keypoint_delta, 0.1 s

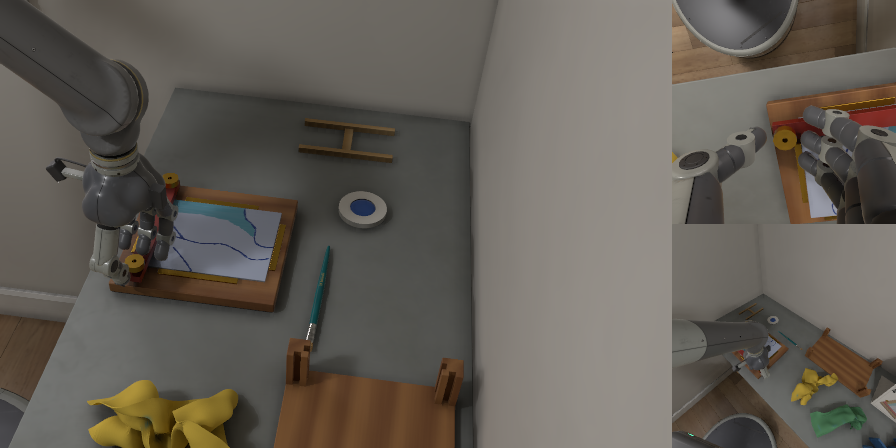R -243 841 787, 0 100 0, 32 0 95, 39, tips 0 -32 176, 30 29 178, 0 30 178, -30 29 178. Base. Camera 905, 4 69 72, 100 -6 0

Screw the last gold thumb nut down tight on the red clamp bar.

R501500498524500502476500499t500500500i500500500m500500500r500500500 B500500500
